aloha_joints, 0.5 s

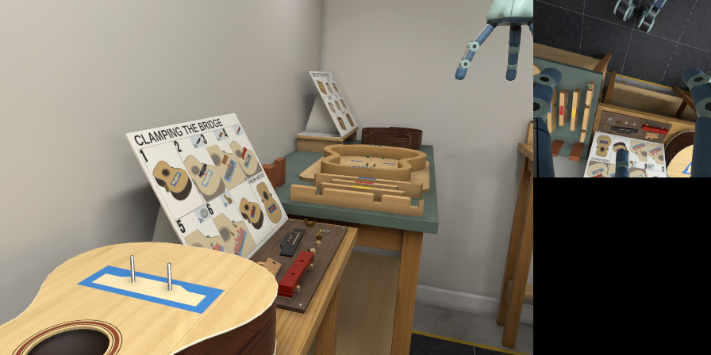R joints -7 -11 88 -1 92 -83, 343 36 362, 0 0 -100, 0 100 0, 142, tips 0 -82 147, 71 41 147, -71 41 147. Torso joints 154. Base. Camera 231 966 354, 56 -79 -24, -81 -59 2
[-0.123, -0.195, 1.539, -0.024, 1.600, -1.451, 1.00, 0.000, -0.082, 0.147, 0.071, 0.041, 0.147, -0.071, 0.041, 0.147, 0.154, 0.000, 0.000, 0.000]

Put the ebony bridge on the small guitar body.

[-0.126, -0.194, 1.538, -0.025, 1.601, -1.448, 1.00, 0.000, -0.082, 0.147, 0.071, 0.041, 0.147, -0.071, 0.041, 0.147, 0.154, 0.054, 0.070, 0.067]
